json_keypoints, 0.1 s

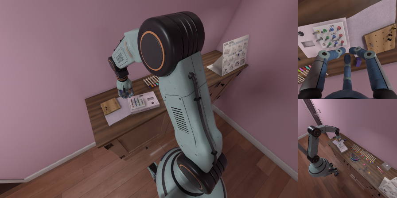R 492 65 125, 0 -1 -100, 79 62 -1, 11, tips 0 -14 146, 12 7 146, -12 7 146. Base. Head -31 52. Camera 36 171 645, 53 -32 -78, -52 -85 0
{"arm": {"points": [491.9, 66.0, 244.9, 479.4, 55.3, 125.1, 503.8, 74.4, 124.8], "thumb": [0.0, -13.7, 146.3], "index": [11.6, 6.6, 146.2], "middle": [-11.5, 6.9, 146.1]}, "base": [0.0, 0.0, 0.000], "head": [-0.548, 0.899]}

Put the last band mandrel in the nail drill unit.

{"arm": {"points": [521.3, 114.0, 240.4, 508.1, 106.2, 120.4, 535.0, 121.2, 120.4], "index": [11.3, 6.1, 146.1], "middle": [-11.2, 6.7, 146.1]}, "base": [-0.2, -0.1, 0.000]}
